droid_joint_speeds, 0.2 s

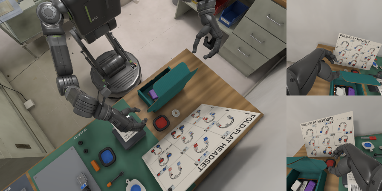R joints 61 26 -13 83 57 -74 44, 676 -191 961, 13 75 -65, 98 -17 0, 34, tips 15 22 125, 24 71 125, 6 71 125, -10 40 66, -22 39 60. L joints 89 37 -47 88 64 -74 80, 658 142 1076, 21 -71 -67, -93 -35 9, 34, tips 15 -22 124, 24 -72 126, 6 -71 125, -10 -40 66, -22 -39 60. Torso joints 190. Base. Camera 799 -266 1581, -28 21 -94, 64 77 -2

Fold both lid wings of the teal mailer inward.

[0.02, 0.00, 0.00, 0.01, 0.00, -0.02, 0.01, 0.65, 0.000, 0.000, 0.000, 0.000, 0.000, 0.000, 0.000, 0.000, 0.000, 0.000, 0.000, 0.000, 0.000, 0.000, 0.000, -0.60, 0.37, 0.05, -0.10, 0.40, 0.81, -0.90, 0.64, 0.000, 0.000, 0.000, 0.000, 0.000, 0.000, 0.000, 0.000, 0.000, 0.000, 0.000, 0.000, 0.000, 0.000, 0.000, -0.007, 0.000, 0.000, 0.00]
